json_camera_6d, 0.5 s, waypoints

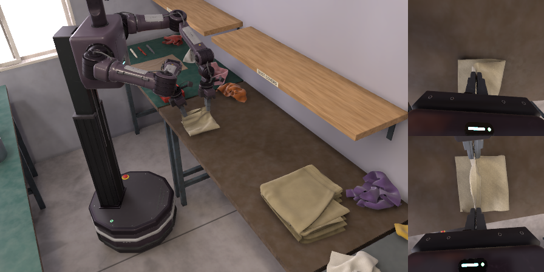R -101 -114 2019, 31 75 58, 39 45 -80, 2. L 20 -147 2052, 4 86 51, 39 45 -80, 2. Base. Camera 1176, -7 -80 -59
{"right": {"position": [-0.101, -0.114, 2.019], "rotation": [0.864, -0.478, 0.156, 0.393, 0.449, -0.803], "gripper": 0.002}, "left": {"position": [0.020, -0.147, 2.052], "rotation": [0.919, -0.231, 0.320, 0.393, 0.453, -0.800], "gripper": 0.002}, "base": [0.000, 0.000, 0.000]}

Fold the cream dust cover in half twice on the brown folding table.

{"right": {"position": [-0.102, -0.112, 2.023], "rotation": [0.862, -0.481, 0.160, 0.390, 0.429, -0.815], "gripper": 0.000}, "left": {"position": [0.020, -0.145, 2.054], "rotation": [0.919, -0.232, 0.318, 0.391, 0.436, -0.810], "gripper": 0.000}, "base": [0.000, 0.000, 0.000]}
